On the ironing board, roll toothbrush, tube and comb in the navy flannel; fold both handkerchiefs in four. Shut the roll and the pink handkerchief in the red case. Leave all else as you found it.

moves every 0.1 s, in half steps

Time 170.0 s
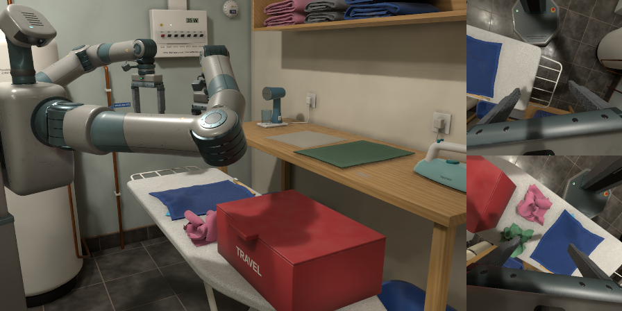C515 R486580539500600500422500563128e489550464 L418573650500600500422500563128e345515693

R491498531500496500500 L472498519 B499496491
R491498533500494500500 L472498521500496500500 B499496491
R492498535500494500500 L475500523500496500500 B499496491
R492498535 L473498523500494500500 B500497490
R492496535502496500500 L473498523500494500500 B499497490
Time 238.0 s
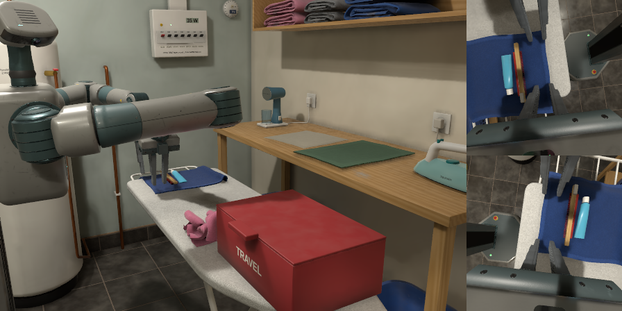C515 R433619597490597520590500544025e489541516 L417619628512597477410500455026e343550696

R498504499 L500504498
R498508499 L500508498
R498512499 L500512498
R499516496 L501514498
R499516496500498500500 L501516498
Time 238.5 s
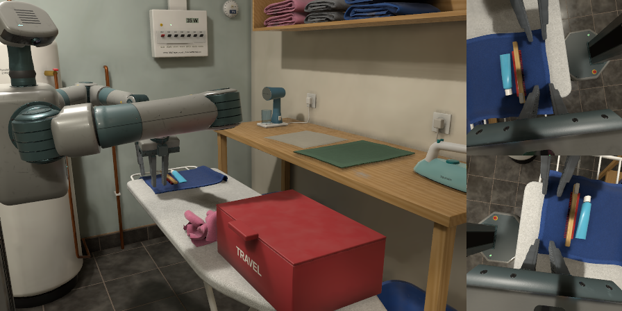C515 R433621597490597520590500544025e489543516 L417621628511597477410500455026e343551696

R500514498 L501514498
R500510498 L499510496
hold
hold
L500500498
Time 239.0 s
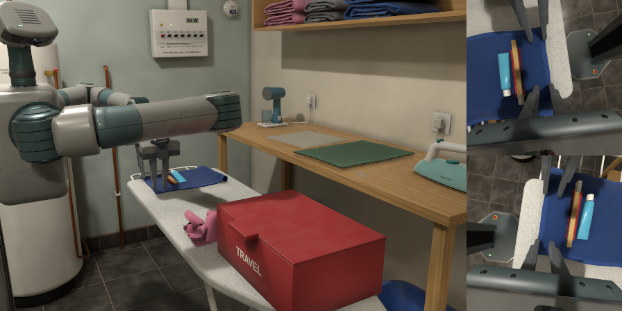C515 R433623597490597520589500545025e489544516 L418623628512597477410500455026e344552696

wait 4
R500500498 L499500496
R500502498 L499502496
R498504499 L499504496
R498506499 L501504496
R498506499 L501504496
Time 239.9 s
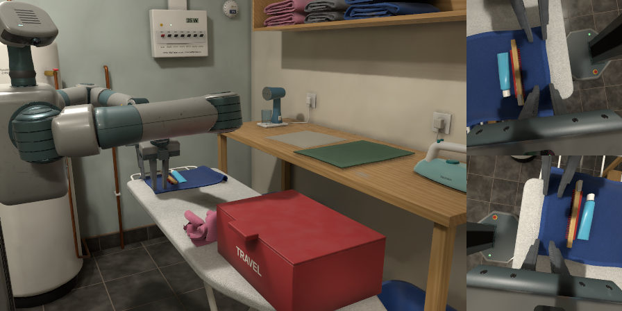C515 R433624597490597520589500545025e489545516 L418624628512597477410500455026e344552696

R498506499 L501506496
R498506499 L501506496
L499506496
hold
hold
